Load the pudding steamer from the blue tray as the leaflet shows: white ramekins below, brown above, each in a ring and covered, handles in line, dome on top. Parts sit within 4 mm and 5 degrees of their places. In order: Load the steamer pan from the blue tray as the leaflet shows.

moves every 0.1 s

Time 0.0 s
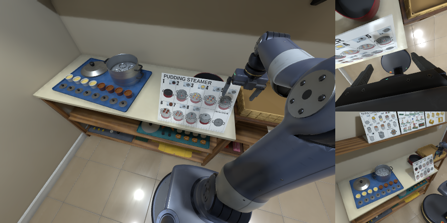C554 R581606348500600500597500475110e553525271 E514554

hold
R500497500
R500492499e500492500
R500485499e500484500
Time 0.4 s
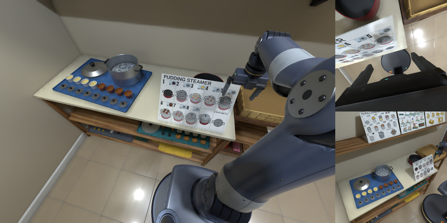C554 R581606347500600500597500475110e553526271 E514554

R501478499e500479500
R501473500e500479499
R500475500e500479499
R500479499e500480500
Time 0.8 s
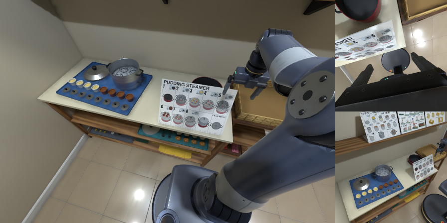C554 R581604348500600500597500475110e553526271 E514554

R500480499e500480500
R500481499e500480500
R500480500e500480500
R500480500e500480500
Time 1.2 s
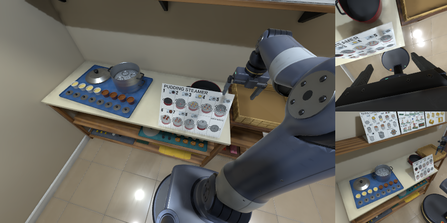C554 R581604348500600500597500475110e553526271 E514554

R500480499e500480500
R500482499e500480500
R501486499e501480502
hold
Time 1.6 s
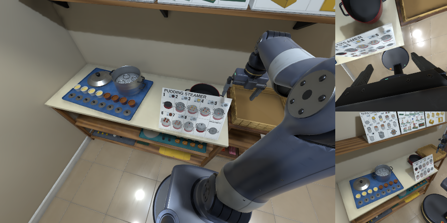C554 R581606348500600500597500475110e553526271 E514554

hold
hold
hold
hold
hold
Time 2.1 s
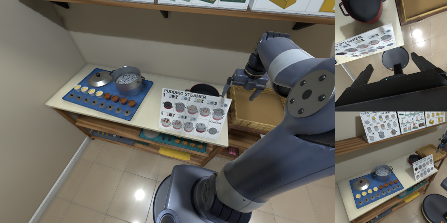C554 R581606348500600500597500475110e553525271 E514554

B501504500
B502513500
B504524500
B506533500
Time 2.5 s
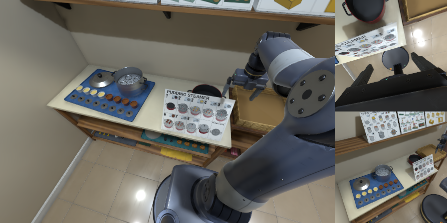C554 R581606348500600500597500475110e554526271 E514554

B508541499
B509549499
B510556499
B511561500
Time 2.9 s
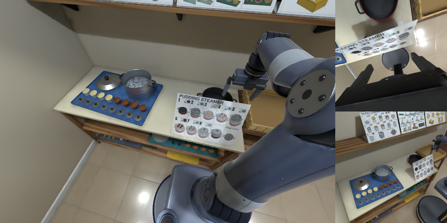C554 R581606348500600500597500475110e556525270 E514554

B511564500
B512566499
B512567499
B512566499
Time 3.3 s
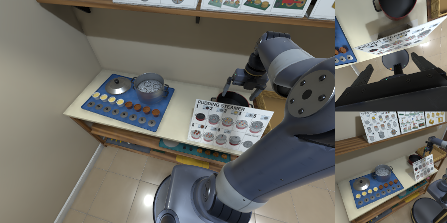C554 R581606347500600500597500475110e557525270 E514554

B511562499
B511559499
B510553500
B508547500
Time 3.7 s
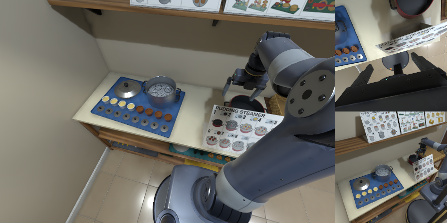C554 R582606347500600500597500475110e556525270 E514554

B506538499
B505529499
B504519500
B502510500
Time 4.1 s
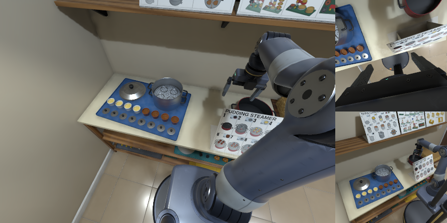C554 R582606347500600500597500475110e554525271 E514554

hold
hold
hold
hold
E496500
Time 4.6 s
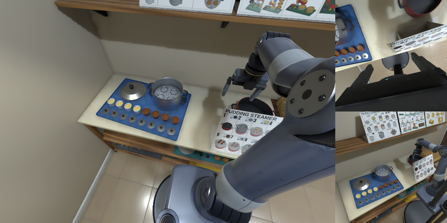C554 R581606348500600500597500475110e553525271 E514554

E477500
E450500
E429500
E428500
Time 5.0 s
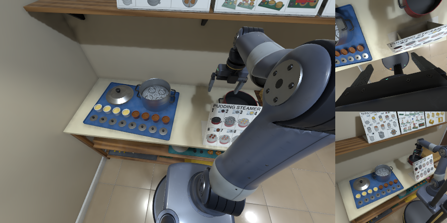C554 R561606359500600500600500492110e546525279 E505554

E448500
hold
hold
hold
